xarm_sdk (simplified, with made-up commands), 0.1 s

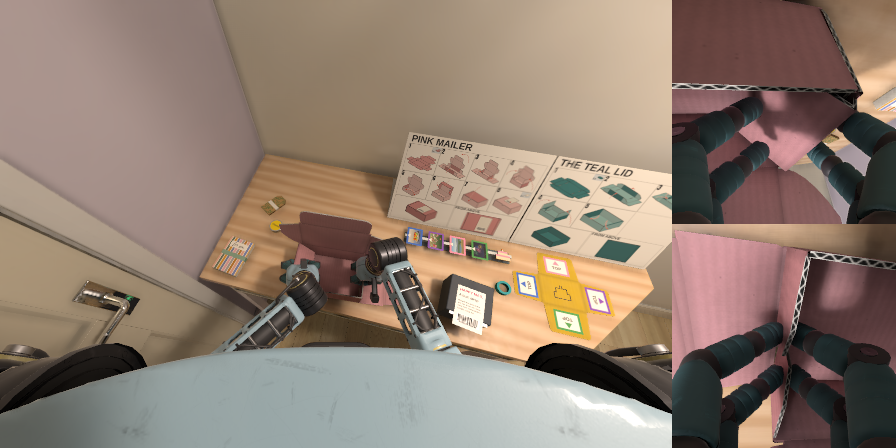R 352 -80 49, 8 15 -99, 1 99 15, 0, tips 19 -6 128, 19 7 129, -19 6 130, -19 -6 130. L 370 108 74, 55 21 -81, -8 98 20, 37, tips 19 31 131, 19 -22 130, -19 -19 129, -19 26 131. Base. Head 0 60. Camera 116 3 774, 50 0 -87, 0 -100 0
right.set_servo_cartesian([351.9, -80.5, 48.6, 171.3, 4.5, 178.5])
right.set_gripper_position(0)
right.move_thumb(19.0, -6.2, 128.0)
right.move_index(18.6, 7.4, 129.1)
right.move_middle(-18.6, 6.4, 130.5)
right.move_ring(-18.6, -6.0, 130.0)
left.set_servo_cartesian([370.0, 108.2, 74.1, 166.2, 33.8, 176.7])
left.set_gripper_position(278)
left.move_thumb(18.8, 30.5, 131.0)
left.move_index(18.6, -22.2, 130.2)
left.move_middle(-18.6, -18.9, 129.3)
left.move_ring(-18.6, 25.5, 131.0)
base.move(0.0, 0.0, 0.0)
head.move(0.0, 59.9)

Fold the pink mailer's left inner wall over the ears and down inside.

right.set_servo_cartesian([349.2, -79.9, 43.6, 171.1, 3.1, 178.9])
right.move_thumb(18.7, 4.9, 122.3)
right.move_index(18.6, -7.0, 122.2)
right.move_middle(-18.6, -29.6, 102.0)
right.move_ring(-18.6, 29.0, 103.2)
left.set_servo_cartesian([371.2, 103.8, 73.8, 166.5, 34.2, 176.6])
left.set_gripper_position(193)
left.move_thumb(18.8, 25.4, 131.0)
left.move_index(18.6, -25.7, 131.2)
left.move_middle(-18.6, -24.3, 130.7)
left.move_ring(-18.6, 25.5, 130.7)
base.move(0.0, -0.2, 0.0)
